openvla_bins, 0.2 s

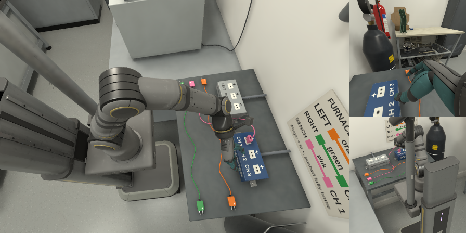R 233 158 578, 69 52 51, -44 86 -28, 34, tips 13 7 105, 12 72 106, 5 36 62. Base. Camera 732, -8 -43 -90

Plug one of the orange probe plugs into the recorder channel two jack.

122 152 124 144 137 182 108 128 128 128 128 128 128 128 128 128 128 128 128
